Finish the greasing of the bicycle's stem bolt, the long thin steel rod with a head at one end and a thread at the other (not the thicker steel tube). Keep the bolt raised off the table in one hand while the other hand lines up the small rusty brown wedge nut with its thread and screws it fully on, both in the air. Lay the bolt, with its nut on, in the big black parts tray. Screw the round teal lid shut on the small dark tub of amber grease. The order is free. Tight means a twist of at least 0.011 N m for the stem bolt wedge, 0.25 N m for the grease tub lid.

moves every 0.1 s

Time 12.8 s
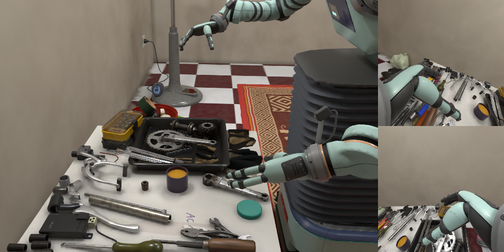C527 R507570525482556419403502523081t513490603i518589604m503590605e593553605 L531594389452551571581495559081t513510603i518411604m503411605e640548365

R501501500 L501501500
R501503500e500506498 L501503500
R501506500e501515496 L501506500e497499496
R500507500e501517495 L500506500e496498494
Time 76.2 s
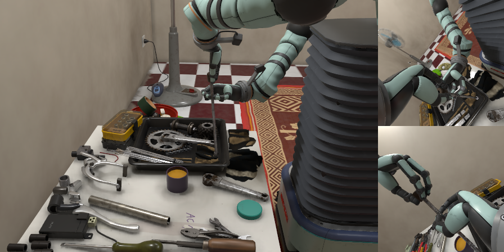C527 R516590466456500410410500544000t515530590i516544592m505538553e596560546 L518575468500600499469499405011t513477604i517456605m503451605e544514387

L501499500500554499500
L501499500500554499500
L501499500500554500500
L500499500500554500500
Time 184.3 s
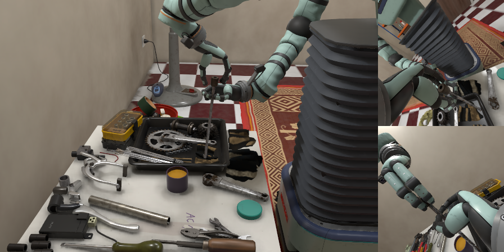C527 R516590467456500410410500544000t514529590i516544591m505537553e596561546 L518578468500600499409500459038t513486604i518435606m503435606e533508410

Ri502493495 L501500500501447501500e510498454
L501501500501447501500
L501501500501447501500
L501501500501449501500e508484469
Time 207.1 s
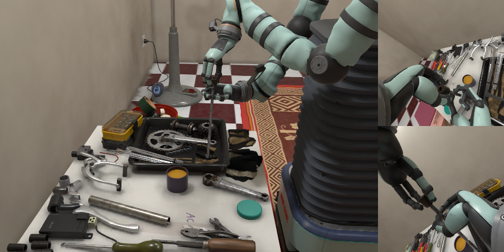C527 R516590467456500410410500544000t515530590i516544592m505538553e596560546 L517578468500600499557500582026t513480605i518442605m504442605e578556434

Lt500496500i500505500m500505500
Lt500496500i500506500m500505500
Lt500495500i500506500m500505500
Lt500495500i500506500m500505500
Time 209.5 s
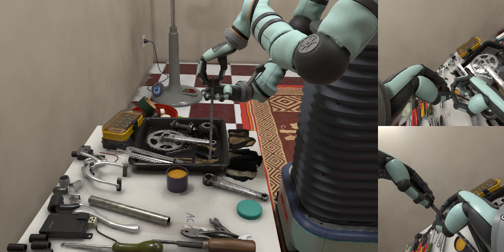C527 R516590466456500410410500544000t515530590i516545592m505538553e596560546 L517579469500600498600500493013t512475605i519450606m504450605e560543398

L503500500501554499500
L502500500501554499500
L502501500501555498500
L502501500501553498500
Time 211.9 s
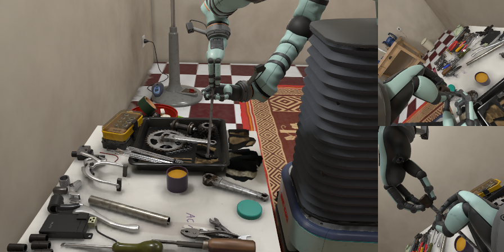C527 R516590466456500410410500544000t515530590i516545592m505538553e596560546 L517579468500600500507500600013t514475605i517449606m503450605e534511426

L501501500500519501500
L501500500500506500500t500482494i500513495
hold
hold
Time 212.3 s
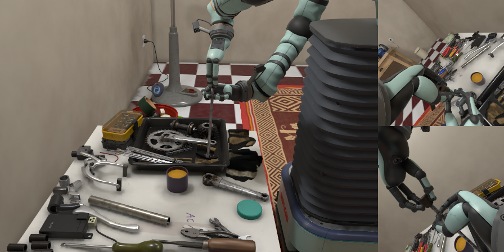C527 R516590467456500410410500544000t515530590i516545592m505537553e596561546 L517579468500600500518500598013t514475605i518449606m503450605e534512424

Lt500488497i499508497m500503499
Lt500497500i499502500m500501500
Lt500501500i499499500m500499500
Lt501501500i500499500m500499500
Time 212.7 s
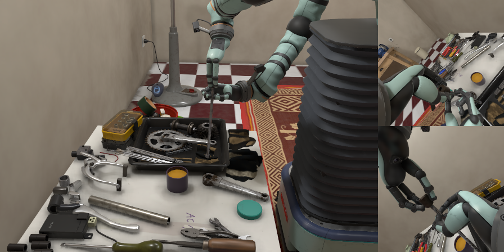C527 R516590466456500410410500544000t515530590i516545592m505538553e596561546 L517578468500600500518500598016t513477605i518448606m503449606e534512424

Lt501502499i500498499m500498499
Li500498500m500497500
Lt500506500i500491500m500493500
Lt499510500i500488500m500488500
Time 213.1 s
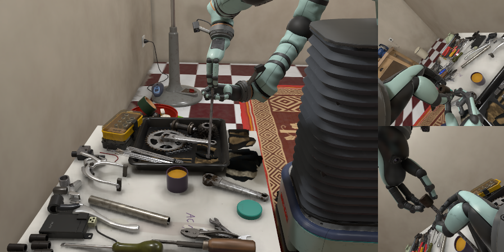C527 R516590466456500410410500544000t515530590i516545592m505538553e596561546 L517578468500600500518500598025t514481605i518442606m503444605e534512424

Rt501508496i502491493 Lt499508500i500490499
Lt499504500
hold
hold
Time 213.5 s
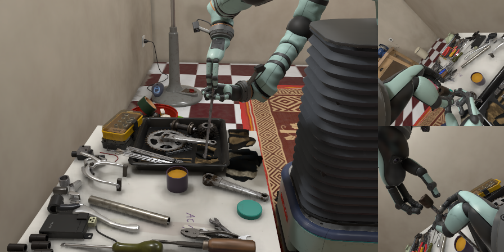C527 R516590467456500410410500544000t515530590i516544591m505538553e596561546 L517578468500600500518500598039t513486605i518435605m503436605e534512424

hold
Li500501500
L501501500500495500500
L501501499500481500500
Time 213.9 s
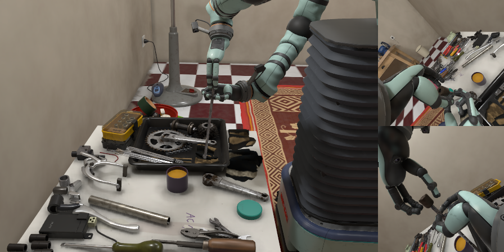C527 R516590466456500410410500544000t515530590i516544591m505538553e596561546 L517579468500600500511500599038t513486605i518435605m503436605e534512424

L501500499500467500500
L501500500500455500500
L502500500500449500500
L502500500500448500500
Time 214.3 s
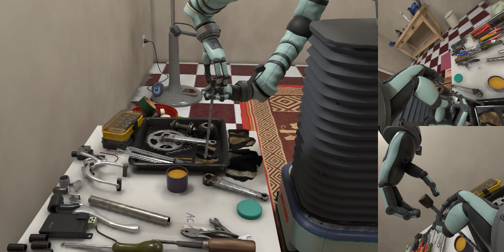C527 R516590467456500410410500544000t515530590i516544591m505538553e596561546 L518579468500600500444500583038t513486605i518436605m503436605e533508429

L502500499500448500500
L502500500500447500500
L502501500500447500500
L501501500501447500500
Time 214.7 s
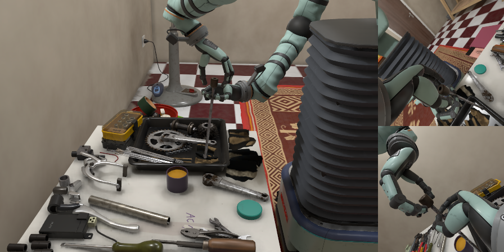C527 R516590467456500410410500544000t515530590i516544591m505538553e596561546 L518579468500600499401500517038t513486605i518436605m503436605e532508422

L501500500501447500500
L501500500501447500500e504500458
L501501500500447501500
L501501500500447501500
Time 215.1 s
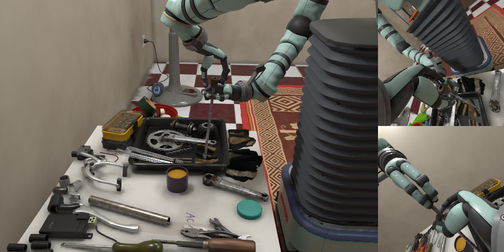C527 R516590466456500410410500544000t515530590i516544591m505538553e596560546 L518579469500600498420499440038t513486605i518436605m503436605e535508405

L501501500501447500500e511496456
L501501500502447501500
L501501500501450501500
L501500500501456501500
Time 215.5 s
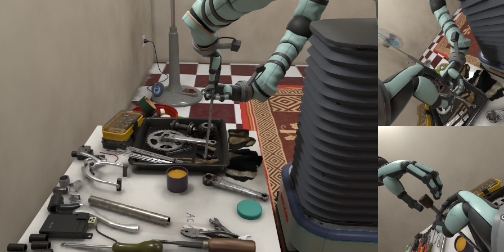C527 R516590466456500410410500544000t515530590i516544591m505538553e596560546 L518579469501600498486498401038t513486605i518436605m503436605e539504389

L501500500501461501500
L504500501501463501500e505499488
L504500502501462500500e518531483
L501500501501458501500e523545486
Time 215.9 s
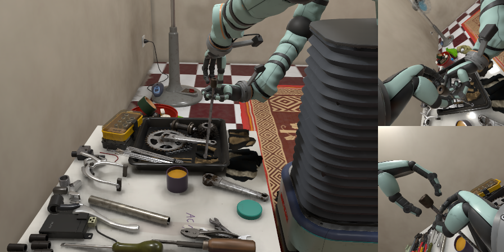C527 R516590466456500410410500544000t515530590i516544591m505538553e596561546 L518579469502600499543498410038t513486605i518436605m503436605e543506383

L499500499500453502500
L499500500500449502500
L499499501499447502500
L499500500499446502500
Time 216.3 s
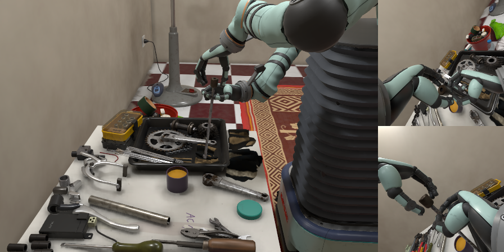C527 R516590466456500410410500544000t515530590i516544591m505538553e596560546 L517579469502600500594498466038t513486605i518436605m503436605e550524386

L500500499499446502500e512541538
L501500500499447501500
L501500500498447501500
L500499501498447502500e552556571
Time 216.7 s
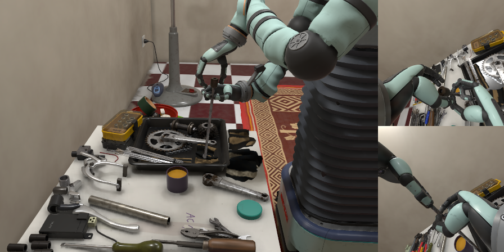C527 R516590466456500410410500544000t515530590i516544591m505538553e596560546 L516578469500600502589499545038t513486605i518436605m503436605e558543405

L500500500498452502500e565549581
L503502497498459500500
Rt502509496i501492495 L504503498497475500500
L503502499497491501500
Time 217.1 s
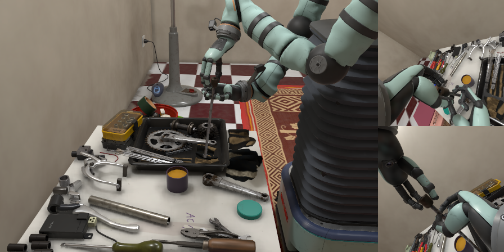C527 R516590467456500410410500544000t515530590i517544591m505538553e596560546 L517578468501600500557499582038t513486605i518436605m503436605e578556433

hold
L502501499500500500500
L501501500500500500500
Lt500498500i500501500m500502500
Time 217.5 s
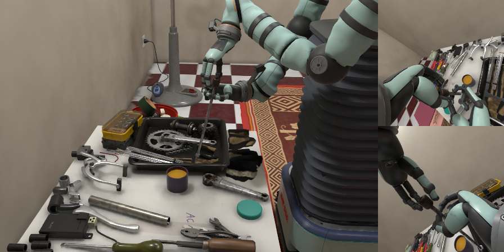C527 R516590467456500410410500544000t515530590i518544591m505538553e596560546 L517579468500600500556500583038t513486605i518436605m503436605e578556434

Lt500494500i500505500m500505500
L502501499
Lt500494500i500504500m500505500
L502501500t500495500i500504500m500505500
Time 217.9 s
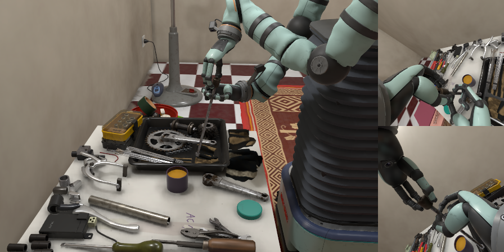C527 R516590467456500410410500544000t515530590i518544591m505538553e596560546 L518579468500600500556500583027t513480605i518441605m503441605e579556434

Lt500495500i500504500m500505500
Rt503509496i499491494 Lt500495499i500504500m500505500
Lt500495499i500504500m500505500
Lt500495500i500504500m500505500
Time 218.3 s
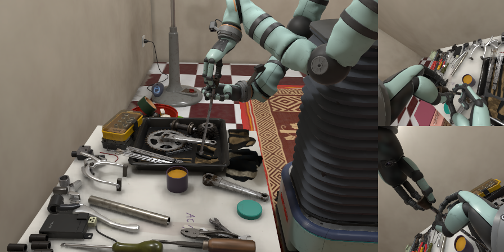C527 R516590467456500410410500544000t516530590i518544591m505538553e596560546 L518579468500600500556500583017t513475604i518446605m503447606e579556434

Lt499501500i500505500m500501500
Li500505500
L500501499i500505500m500499499
L499501499500501500500i500505500
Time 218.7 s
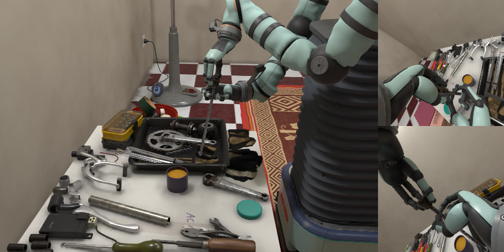C527 R516590467456500410410500544000t516530590i518544591m505538553e596560546 L517579468500600500556500583016t513477605i518451606m503447605e579556434

L499501499500513500500t500496499i500501499m500502499e493500482
L500500500500528500500t501490498i500503498m500503499e485499462
L500500501501541500500t501486497i500504498m500505499
L501501501501550500500t501487497i499506498
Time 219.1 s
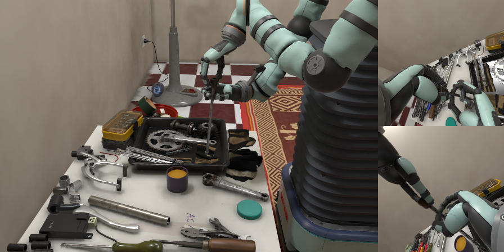C527 R516590466456500410410500544000t516529590i517544591m505538553e596561546 L517579469499600500588501548012t513474604i518451605m503447605e572554418

L502501500500553499500t501487496i499507497m501505498
L502501499500554498500t501487496i499509497m501507498
L502501500501554498500t501486495m501507497
L502500500501554499500e479452456
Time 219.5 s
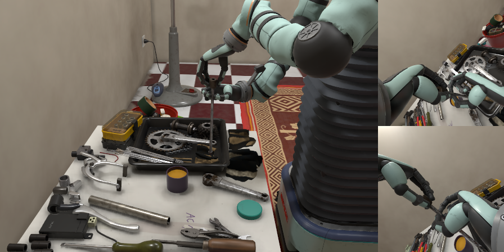C527 R516590466456500410410500544000t516529590i517544591m505538553e596560546 L517579469500600499595500469011t513474604i518453605m504448605e557537391

L502500499501554499500
L502501499501554498500
L502501499501552498500
L502500499501550499500
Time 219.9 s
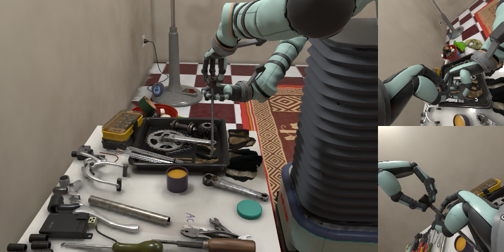C527 R516590466456500410410500544000t516529590i517544591m505538553e596560545 L518579469500600498544498410009t514473604i517454604m504448605e549518381

L500500499501549499500
L498500499501548499500t500487496i500504498
L499499500501549499500
L501499500501551499500
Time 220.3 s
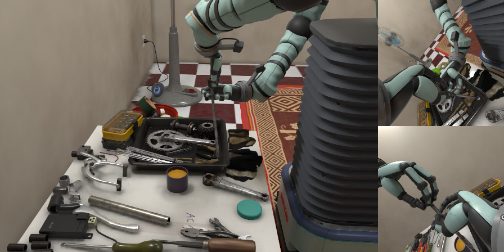C527 R516590466456500410410500544000t517529590i517544591m505538553e596560546 L518579468499600499471499404009t514472604i518455604m504447605e542509386

L502500501501553499500
Rt502510495i500492495 L502500501500554499500
L501500501500554499500t499488496m500508497
L501500500500554499500
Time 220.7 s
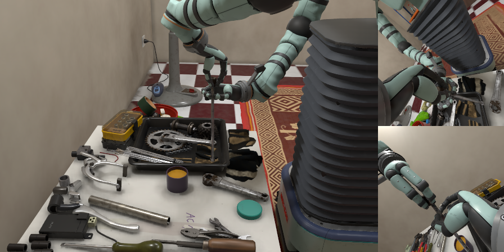C527 R516590467456500410410500544000t517529590i517544591m505538553e596560546 L518579468500600500411500455008t514471604i518455604m503447605e537512403

L501500500500554500500i499505498m500510496
L501500500500554500500
L501500501499554500500i500502500e496493541
L500500501499554500500
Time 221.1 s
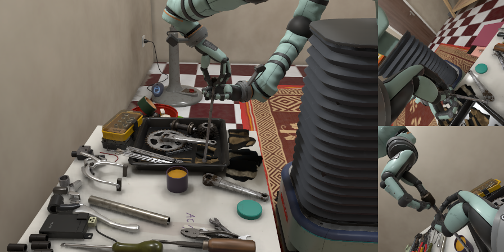C527 R516590467456500410410500544000t517529590i517544591m505538553e596560546 L518579468500600500406500534006t514471604i517457603m503448605e534511420

L500500500499554500500
L501500500500554500500t498488496e500495517
L501500500500554500500
L501500501500554500500t497487496m501510495
